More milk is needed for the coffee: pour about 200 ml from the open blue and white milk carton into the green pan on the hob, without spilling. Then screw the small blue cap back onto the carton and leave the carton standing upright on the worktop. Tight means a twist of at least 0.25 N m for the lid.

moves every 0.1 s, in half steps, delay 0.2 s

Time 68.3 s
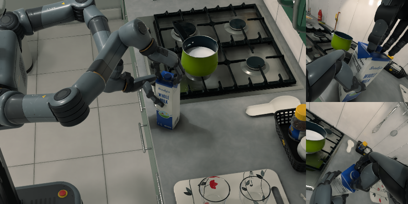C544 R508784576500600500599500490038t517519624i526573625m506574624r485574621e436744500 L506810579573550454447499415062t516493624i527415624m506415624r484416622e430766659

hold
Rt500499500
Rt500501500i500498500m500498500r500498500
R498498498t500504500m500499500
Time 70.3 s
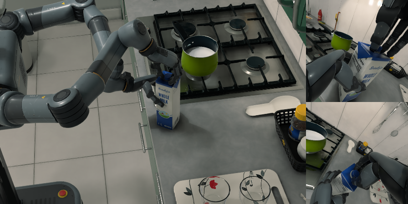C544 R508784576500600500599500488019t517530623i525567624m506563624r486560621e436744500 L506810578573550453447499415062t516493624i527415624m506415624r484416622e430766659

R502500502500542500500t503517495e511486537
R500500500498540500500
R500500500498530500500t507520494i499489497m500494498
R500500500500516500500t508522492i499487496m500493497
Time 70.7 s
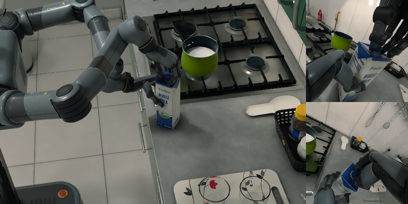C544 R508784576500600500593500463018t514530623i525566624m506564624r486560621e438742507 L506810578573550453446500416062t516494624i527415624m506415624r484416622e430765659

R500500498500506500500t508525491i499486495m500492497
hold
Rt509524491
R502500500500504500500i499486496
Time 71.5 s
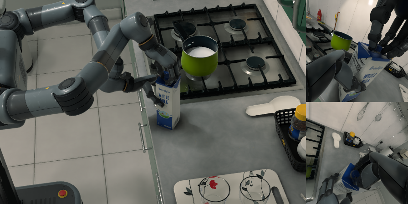C544 R508784576500600500586500448017t513531623i525566624m506563624r486560621e439742511 L507810578573550453446500416062t515493623i527415624m506415624r484416622e430765659

hold
Rt512524491
hold
R502500500500510502500
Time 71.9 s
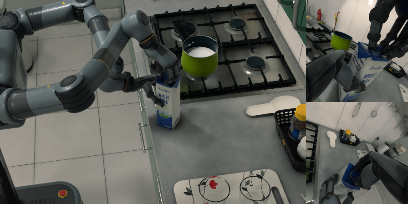C544 R508784576501600500582500443017t513531623i525566624m506563624r486560621e440742512 L507810578573550453446499416062t515493623i527415624m506415624r484416622e430765659

R502500500500522500500
R500500500500524500500
hold
Rt513525491i499484495m500496499
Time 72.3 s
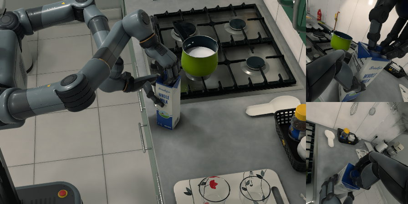C544 R508784576500600500577500436017t514531623i525566624m506562624r486560621e440742514 L507810578573550453446499416062t515493623i527415624m506415624r484415622e430765659

R502500500500502500500
R502500502
R502500502500508500500
R502500502500522500500i498482494m500501500
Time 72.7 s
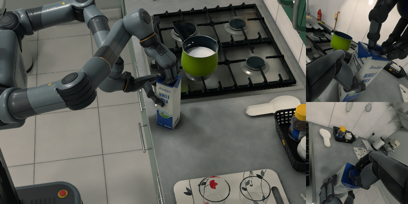C544 R507784576500600500575500433014t517532623i525567625m506558623r486560621e440742515 L507810578573550453446499416062t516493624i527415624m506415624r484415622e430765659

R502500502500524500500 Lt500471496r500503499
Rt509523491m500499499
hold
hold
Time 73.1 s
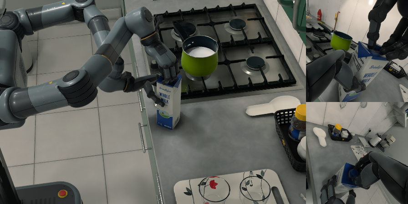C544 R507784576500600500567500425014t516532623i525567625m506559623r486560621e441742518 L507810579573550453446499416062t516493623i527414624m506415624r484415621e430765659

R502500500500516500500e496484522
R502500502500528500500e493476533
R502500504500520500500
R504500502500508500500
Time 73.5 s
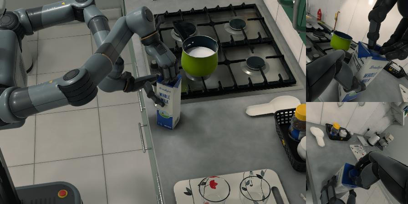C544 R507784576500600500561500421013t516533622i525567625m506557622r486560621e440739522 L507810578573549453446499416062t516492623i527414624m506415624r484415621e430766659

Rt510521492
hold
Rt508516495i499487496 Lt498475497i499517499m500509499
Rt502505499i499496499 L494504499t497481498i500514499m500508499
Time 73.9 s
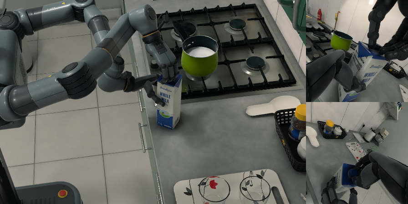C544 R507783576500600500556500417012t517534622i525567625m506557622r486560621e440739523 L507810579573549453446499416062t517492623i527414624m506414624r484415621e430766659

Rt499499500i500501500m500501500 Lt497487499i500510500m500505499r500502500
Rt500499500m500502500r500502500 L496502498t499496500i500503500m500502500r500501500
Rt501499499i500502500m500503500r500503500 L496500498t500501500i500499500m500499500r500499500
Rt502499500i500502500m500503500r500504500 Li500499500m500499500r500498500
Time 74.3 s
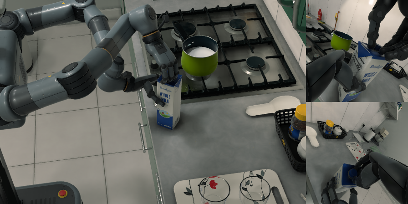C544 R507783576500600500556500417015t515531623i525568625m506558622r486561621e440739523 L507810579573550453447499415063t516493623i527413625m506414625r484415621e430766659

Rt502494500i501506500m500507501r499507500 L496500500t500501500i500499500m500498500r500498500
Rt502486501i501510500m500514502r499509500 Lt500502500i500498500m500498500r500497500
Rt502484500i501508500m500514502r499509500 Lt500506500i500495500m500495500r500495500
Rt501491501i500503500m500510502r499509500 Lt500509500i501493500m500494500r499493500
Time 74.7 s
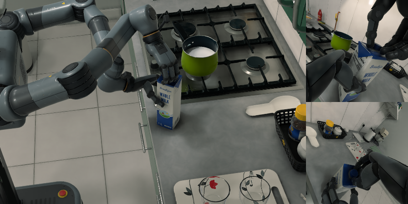C544 R508783576500600500556500417025t516527623i526572625m506563622r486567621e440739523 L507810578573550453447499415068t516495623i527411625m506411625r484413621e430765659

Rt500498500m500505501 Lt500506500i500496500
Lt500501500i500499500
Rt500499500i500501500m500503500r500503500 Lt500501500i500498500m500496500r500496500
R498494500t500497500i500504500m500505500r500504500e496490502 Lt500503500i500496500m500495500r500495500
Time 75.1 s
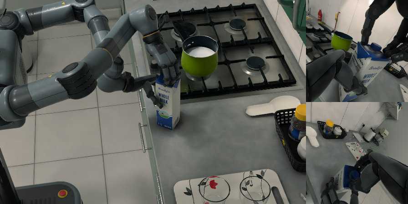C544 R508784576500600500556500417045t517516623i526577625m506576624r485577621e440739523 L507810578573550454447499415082t516503623i528405625m506406625r483406621e430765659

R498484500t500498500i500502500m500503500r500502500e492482503 Lt500502500i500498500m500497500r500498500
R496472498500498498500t500495500i500505500m500505500r500505500e486472503 Lt501506500i500497501m500494500r499494500
R494464495500496498500t500498500i500502500m500502500r500502500e480466498 Lt501502500i500498500m500498500r500498500
R485460489499490494500t500494500i501505500m500505500r500505500e480468482 Lt501506499i501494499m500493500r499493500
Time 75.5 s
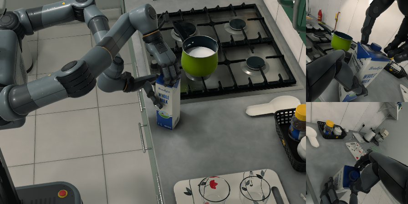C544 R508781576500600500556500417050t517514623i527580625m506580625r484580621e439735523 L507810578573550454447499415087t516505623i528402625m506401625r483402621e430765659

R475460484497484492500t500498500i500502500m500502500r500502500e476472462 L498498500t500502500i500498500m500498500r500498500
R468468475495478487500t500494500i500505500m500505500r500505500 L494496501t500504499i501494498m500496500r500496500
R463474470495472485500t500498500i500502500m500502500r500502500 L489492505t500501500i500498500m500499500r500499500
R457478468495470485500t500495500i500505500m500505500r500505500 L481486512t500502499i500497499m500498499r500498500
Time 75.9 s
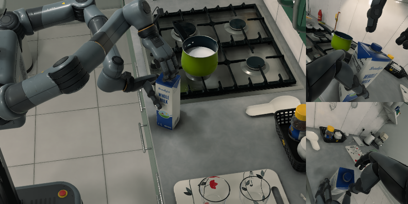C544 R504773573505600499563495423059t517509623i527584625m506584625r484584621e434729516 L506810579573550454447499415096t517511623i529398625m506396625r482396621e430765659

R457480468496470484500t500498500i500502500m500502500r500502500 L472480517m500498500r500498500
R457480470494470483500t500495500i501505500m500505500r500505500 L464474523
R455480470493470485500t500498500i500502500m500502500r500502500 L459470526m500499500
R457480468495470485500t500494500i500505500m500505500r500505500 L455466530
